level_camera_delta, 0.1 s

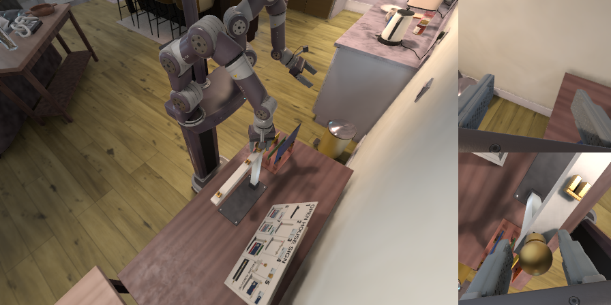R 110 690 516, 1 100 2, -100 1 -7, 56. L 413 648 929, 82 50 -29, -39 10 -92, 94. Base. Camera 1071, -2 81 58, 100 2 0

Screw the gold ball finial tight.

R500500501500442499500 L500500500
